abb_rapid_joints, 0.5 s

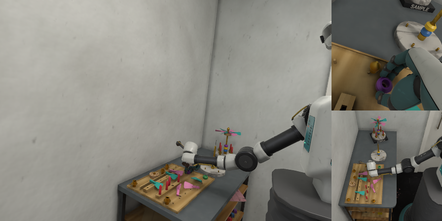R joints 40 4 40 -38 -77 117, 585 -388 30, 28 -8 -96, -27 -96 0, 25, tips 15 27 124, 23 66 125, 6 67 125, -9 41 58, -21 40 52. Torso joints 456. Base. Camera 206 744 545, 45 -88 -12, -88 -46 9
MoveAbsJ [40.2,3.6,39.9,-38.3,-77.1,117.0], vmax, fine, tool0;
g_MoveTo 25.3;
Set_thumb [15.5,26.7,124.1];
Set_index [23.4,66.5,125.5];
Set_middle [5.8,67.5,125.5];
Set_ring [-9.4,40.6,58.1];
Set_little [-20.9,39.7,52.4];
Set_torso [456.3];
Set_base [0.0,0.0,0.0];

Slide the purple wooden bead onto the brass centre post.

MoveAbsJ [37.2,6.6,60.1,-34.8,-89.7,105.0], vmax, fine, tool0;
g_MoveTo 10.9;
Set_thumb [16.2,36.4,122.1];
Set_index [22.7,61.6,124.3];
Set_middle [5.6,60.9,123.4];
Set_ring [-9.9,41.5,56.9];
Set_little [-20.9,40.7,51.2];
Set_base [0.2,0.1,0.0];
